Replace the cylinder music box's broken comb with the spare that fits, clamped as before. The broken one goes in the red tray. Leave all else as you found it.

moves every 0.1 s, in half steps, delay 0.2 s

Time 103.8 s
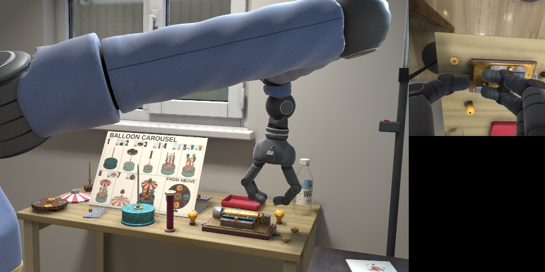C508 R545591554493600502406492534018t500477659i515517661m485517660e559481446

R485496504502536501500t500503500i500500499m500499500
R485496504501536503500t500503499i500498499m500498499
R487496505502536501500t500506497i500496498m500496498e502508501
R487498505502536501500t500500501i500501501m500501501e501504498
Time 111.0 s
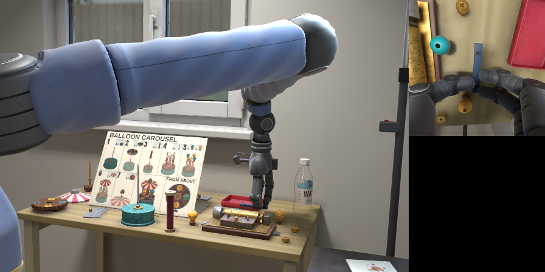C508 R545607596503600509533490594005t500485659i515513660m485513660e548489483

R498516499
R498510499
R497506498
R497502498
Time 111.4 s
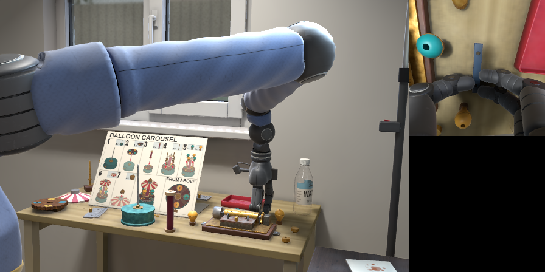C508 R545614596503600509533491594005t500485659i515513660m485513660e548492485

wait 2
Rt500504497i500497498m500497498
Rt500500501i500499500m500499500
Rt500498500i500502500m500502500
Rt500497500i500503500m500503500
Rt500496500i500504500m500504500
Rt500498500
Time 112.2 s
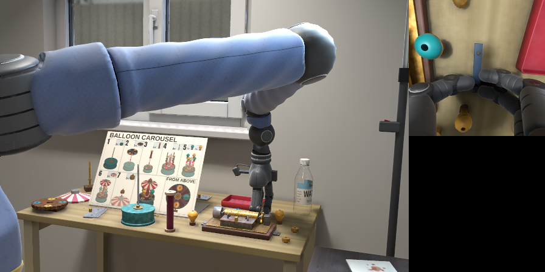C508 R545615596503600509533490594007t500484659i515513660m485513660e548493484

hold
hold
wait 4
R497474501500496500500i500501500m500501500
R497454501498488499500
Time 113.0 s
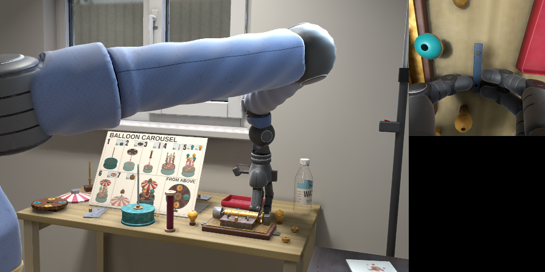C508 R545615596503600509533490594013t500481659i515517660m485517660e548493484

R498450499498468499500
R498458499498450499500e491472506
R498456499496438499500e486464510
R497452498496432499500e483460510
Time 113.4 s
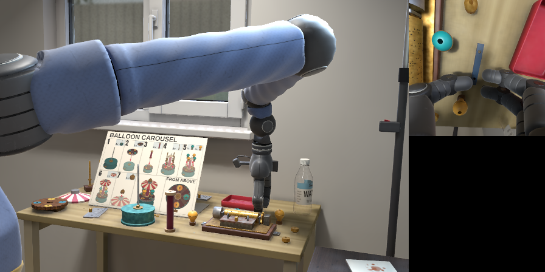C508 R545607596501600509516491598014t500481659i515517661m485517660e548489484

R494454491496430499500
R490456483497428498500
R482460476497428498500
R478468468495430497500e488462497
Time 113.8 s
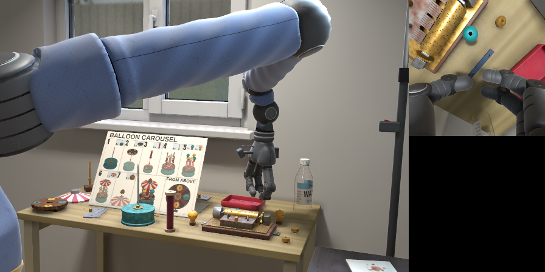C508 R544597595498600506464494593014t500481659i515517661m485518660e545480484

R476478464496430495500e496478492
R474482463498428496500e507498486
R475488462498428496500e506492484
R474490460498428496500e500480486
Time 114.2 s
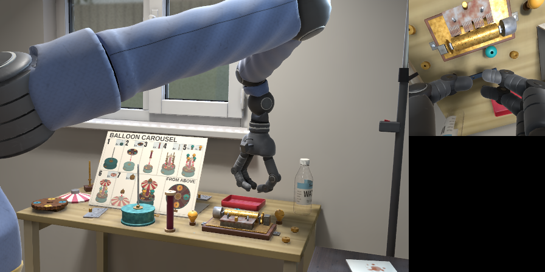C508 R539591587498600502420497561014t500481659i515517661m485518660e544472481

R471492461498428496500e498478484
R472496462498430496500e508498481
R474498460499430494500e517512475
R473500458501430496500e515504471
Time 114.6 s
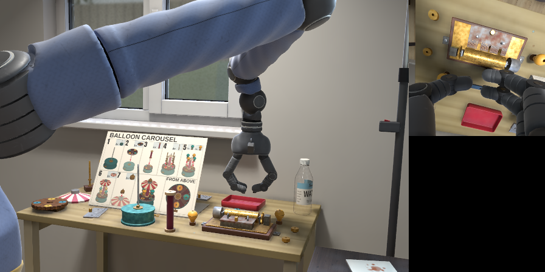C508 R534590579501600501400501509014t500481659i515517661m485518660e545467476

R473496458501428496500e508490470
R472494459501428496500e508492470
R472496459502430497500e520516463
R475498462502434497500e523524462
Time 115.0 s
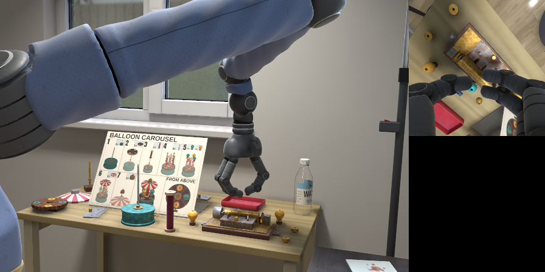C508 R528590570504600502411504455014t500481659i515517661m485518660e548466469

R479498467501442498500e515510467
R482496473501452498500e508500474
R488496485500474500500
R496498495500492500500
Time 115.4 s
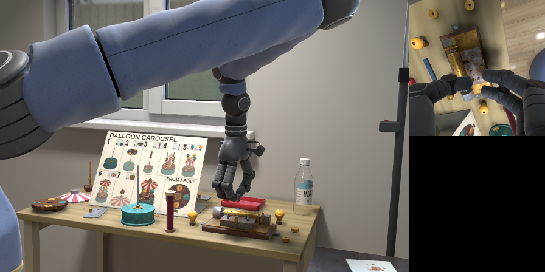C508 R524590562504600505442507419014t500481659i515517661m485518660e551468460

hold
hold
R497512498
R497530498500502500500
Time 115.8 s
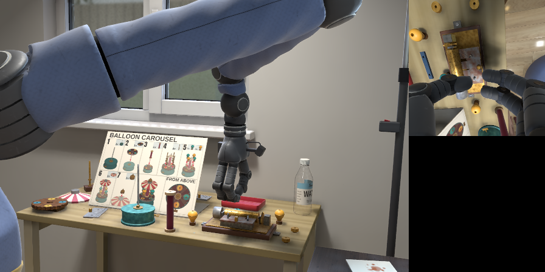C508 R523590561504600506448507415014t500481659i515517661m485518660e552468458

R497540498
R497540501e510538509
R496534499e514544505
R498526499e513540502
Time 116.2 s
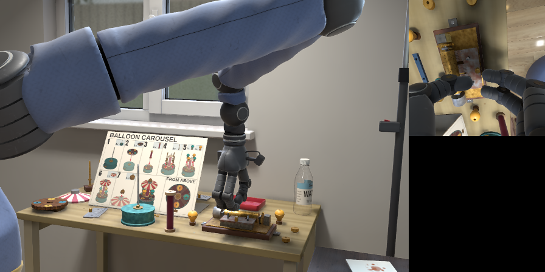C508 R523596561504600506448507415014t500481659i515517661m485518660e552471460

R498518499
R498514499
R498508499
R498504499
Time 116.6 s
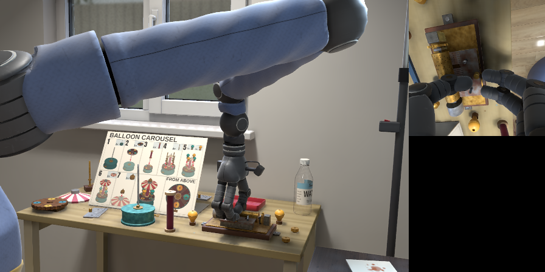C508 R523604561503600506448507415014t500481659i515517661m485518660e555478461

R498502499
hold
hold
hold
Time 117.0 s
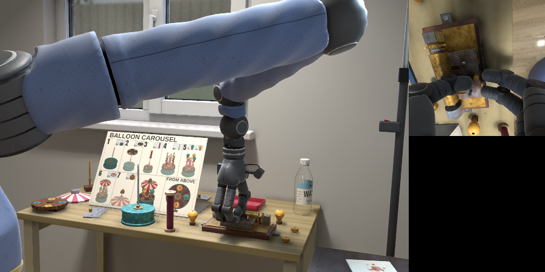C508 R523605561504600506448507415014t500481659i515517661m485518660e555479461

hold
Rt500505500i500495500m500495500
hold
Rt500505500i500494500m500495500
Rt500500499i500494499m500494499
Rt500499499i500494499m500495499
Ri500498500m500495500
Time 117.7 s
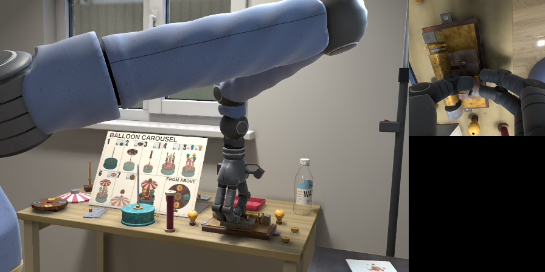C508 R523605561504600506448507415005t500485659i515513661m485513660e555479461

Rt500503499i500499499m500500499
Rt500506497i500498498m500499499
Rt500509495i500495496m500497497
Ri500494496
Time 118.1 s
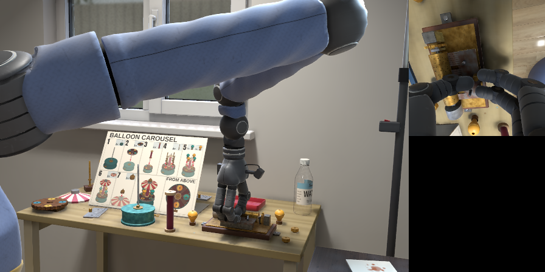C508 R523605561504600506448507415003t500484659i515510661m485508660e555479461

Ri500492496m500496498
hold
hold
R497492498t500507497i500491496
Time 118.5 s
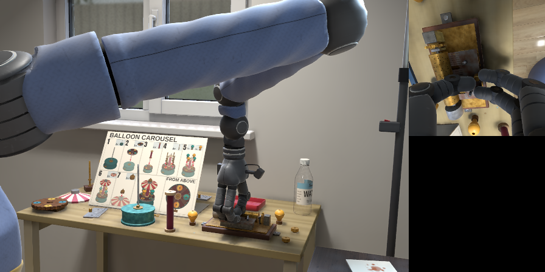C508 R523605561503600506448507415000t500486658i515511660m485505657e555479461

R497486498
R498478499t500508496m500499500
R498472499i500490495
R497470498
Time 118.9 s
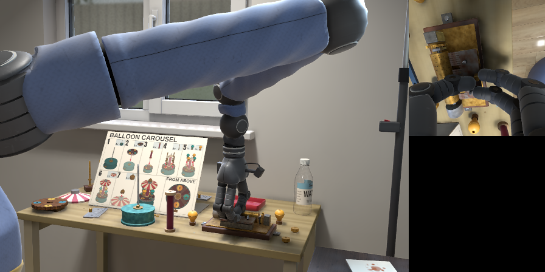C508 R523604561503600506448507415000t500487659i515511661m485504657e555479461

R497470498t500508495m500499500
R498478499
hold
R497496501
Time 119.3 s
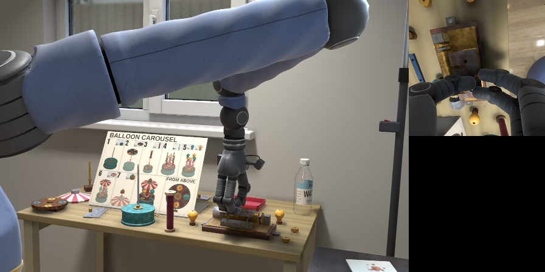C508 R522599561503600506448507415000t500487659i515511662m485503657e555476459

hold
hold
hold
R508478503500502500500
R519464508500506500500i500489493
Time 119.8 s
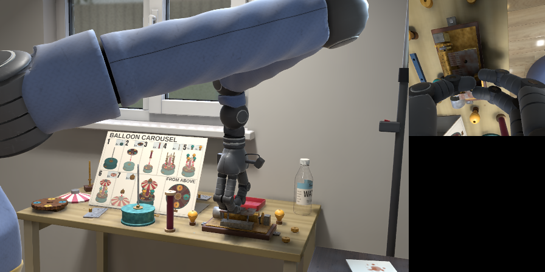C508 R522598561503600506448507415000t500487659i515511662m485503657e554476459

R528470512500524500500e496492502
R535484516498542499500e495500514
R545490523497556501500e497508519
R551492525499564502500e497514522
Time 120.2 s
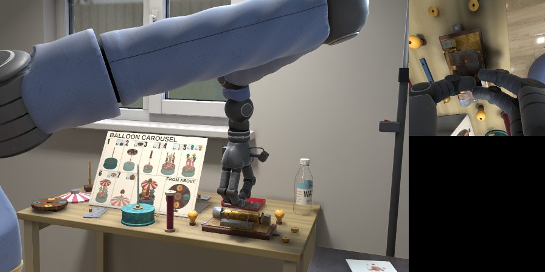C508 R527594562504600505440506420000t500487659i515511662m485503657e554474459

R553494529499566502500e497514522
R550496534499568502500e493514532
R541496542500568500500
R534494550500566500500
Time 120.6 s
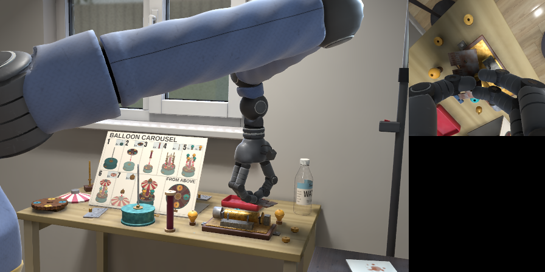C508 R538593568504600502411504456000t500487659i515511662m485503657e553476463

R522496556500566500500
R513496559500568500500e476514564
R502496562502568501500e467494567
R497494561502568501500e466498564
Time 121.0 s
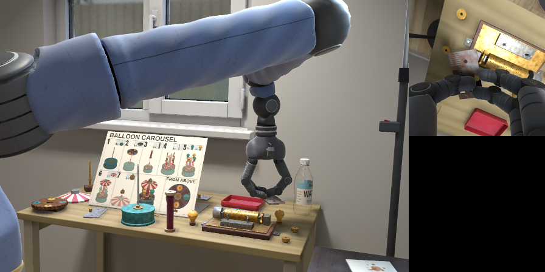C508 R546593579503600499400503506000t500487659i515511662m485503657e550480474

R493492560502568501500e473520561
R490496561502568501500e473526561
R487496562502566501500t500508496e464506560
R483496561502566501500e463506559
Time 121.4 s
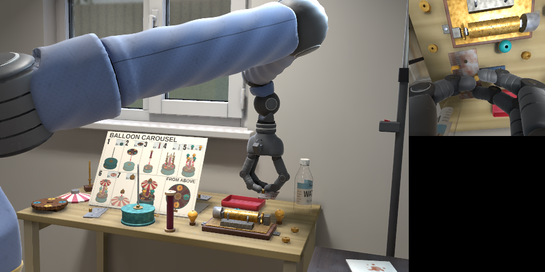C508 R546593593501600498417502556000t500487659i515511662m485503657e544480487

R483492561503568499500e468520555
R485496558503568499500e465518556
R487498559503568499500e459512557
R483496561503568499500e459522557
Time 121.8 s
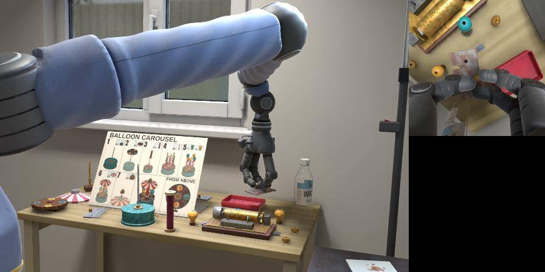C508 R544593607499600499456500590000t500487660i515511662m485503657e536482500

R483496561503568499500e460532555
R484498559503568499500i500488492e454524558
R484502556503564499500e449518557
R485502550504560498500
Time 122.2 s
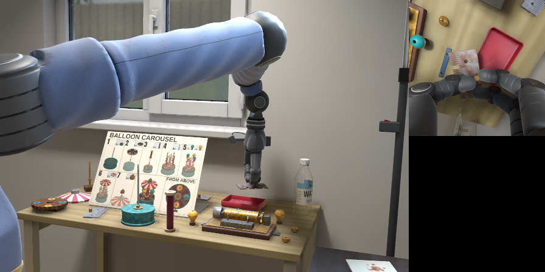C508 R541593621500600501508499600000t500487660i515511662m485503657e527485512

R490512532503550499500
R495518514501536498500
R498512503501520498500
hold
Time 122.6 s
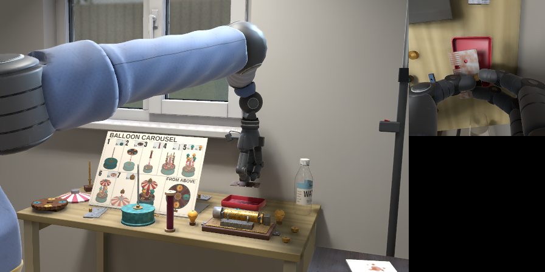C508 R538595631501600502551497586000t500487660i515511662m485503657e519490522

hold
hold
R499518497509500494500
R498540496515500488500
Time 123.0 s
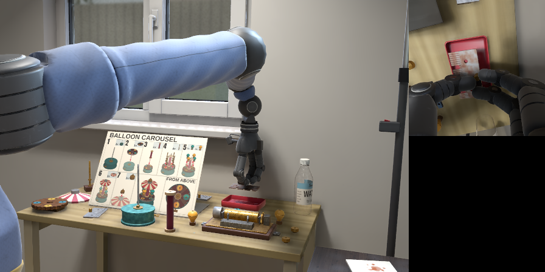C508 R538597632502600503558497581000t500487660i515511662m485503657e519492522

R500546493515500488500
R497540498513500492500e527524477
R494530498e513522492
R497522498503500499500e503516499
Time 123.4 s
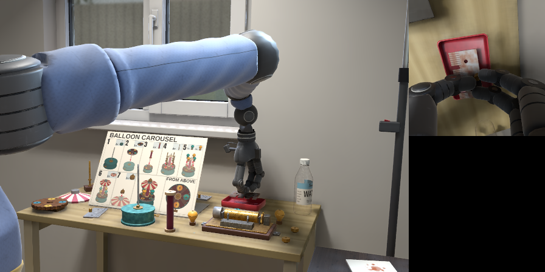C508 R539604632507599510558488581000t500487660i515511662m485503657e527494516

R498514499e498518506
R498508499e497514505
Re497510505
Rt500507497i500487491
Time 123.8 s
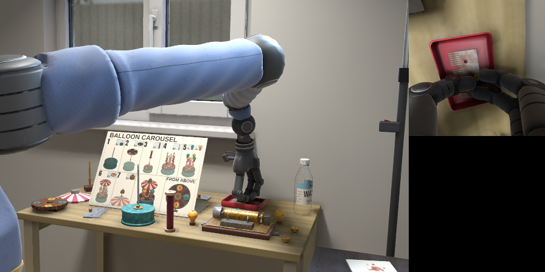C508 R538611632510598514558483580000t500487660i515511662m485503657e529497514

hold
hold
R497498498t500505498i500490494
Rt500502499i500496498
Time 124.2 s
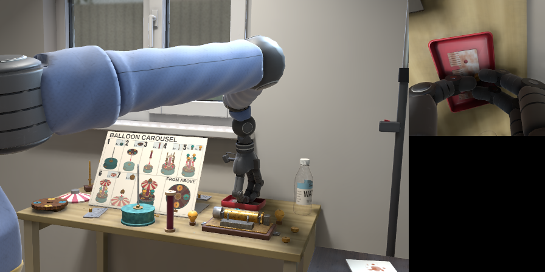C508 R539612632510598514558483580000t500488659i515512662m485503657e529497514

R498496499t500499500i500501500m500501500
Rt500497500i500502500m500502500
Rt500496500i500504500m500504500
Rm500508501
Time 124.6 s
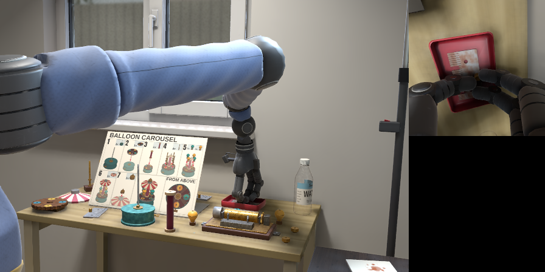C508 R538612632510599514558483580000t500487660i515512662m485503657e529497514

Rt500499499i500502499m500508502
Ri500500498
Rm500504502
Ri500499499
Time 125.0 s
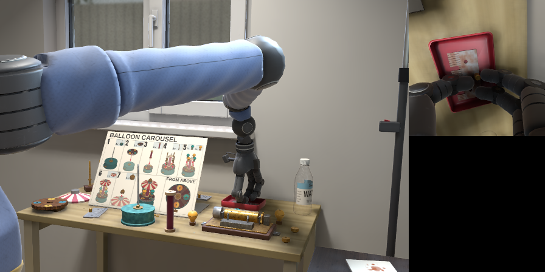C508 R538612632510598514558483580006t500484659i515515662m485510658e529497514

hold
Rm500501501
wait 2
R496470492500498500500t500497500i500503500m500504500
R493442486500494500500
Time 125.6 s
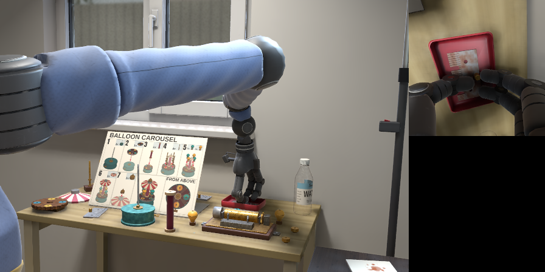C508 R539612632510598514558483580007t500484659i515514660m485514660e529497514

R492416480499488502500t500497500i500503500
R491404477497480501500e501446484
R492394483497476501500e495440487
R493390486496474502500e490446493
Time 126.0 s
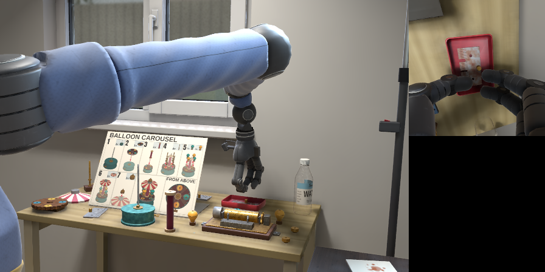C508 R537599629508599515552483584013t500481659i515517660m485517660e531491510

R497392491494474501500e482448498
R497392493494474501500e475446505
R492392497496476502500e466434508
R488392497497476501500e457424510
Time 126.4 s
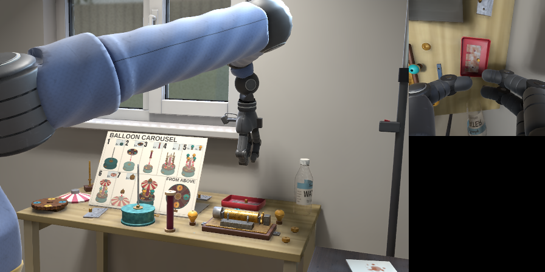C508 R536575626505599514534485593014t500481659i515517660m485517660e530477505

R470398494496474499500e457436510
R449408490496474499500e464448507
R425430486496474499500e466446501
R411454481496476499500e466446496
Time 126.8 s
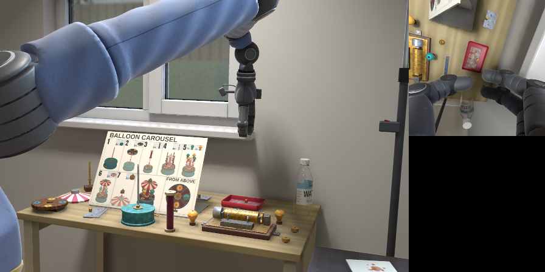C508 R532553625502599512515488598014t500481659i515517660m485517660e523460505

R398472479494476501500e472462498
R396486478494476501500e482480502
R395496480497474501500e485486504
R395498480497474501500
